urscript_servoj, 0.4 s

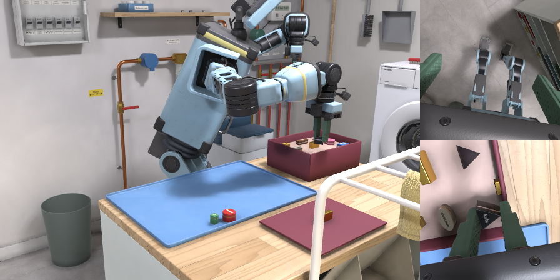R joints 99 75 -65 116 -90 100 -4, 419 -395 136, -1 0 -100, 70 -71 -1, 24. L joints 139 38 -82 125 -62 97 -90, 343 129 271, 0 0 -100, 0 -100 0, 110. Torso joints 420. Base. Camera 267 -1805 535, -15 95 -29, 99 15 0
servoj([1.7230, 1.3145, -1.1386, 2.0314, -1.5633, 1.7449, -0.0734]) # right
rq_move(199) # right
servoj([2.4210, 0.6575, -1.4342, 2.1784, -1.0814, 1.6920, -1.5671]) # left
rq_move(0) # left
set_torso([0.420])
set_base([0.000, 0.000, 0.0000])

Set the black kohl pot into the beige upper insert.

servoj([1.7286, 1.1454, -1.2148, 1.9813, -1.6399, 1.7019, 0.0522]) # right
rq_move(212) # right
servoj([2.4241, 0.6567, -1.4320, 2.1785, -1.0786, 1.6928, -1.5655]) # left
set_torso([0.419])
